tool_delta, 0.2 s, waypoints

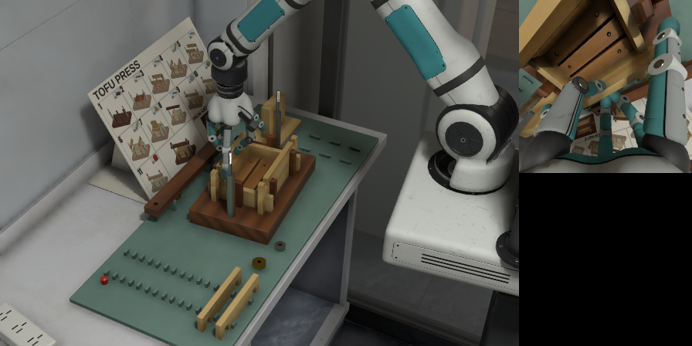R -60 1064 1474, 1 100 1, -92 0 40, 7, tips 0 -13 146, 100 -32 140, 7 9 146, -6 9 146, -100 -32 140. Base. Camera 1960, 0 61 79, 100 0 0

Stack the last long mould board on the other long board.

R500500501500500500493t500512493i500500500m494490494r504491494l499500500 B500500500
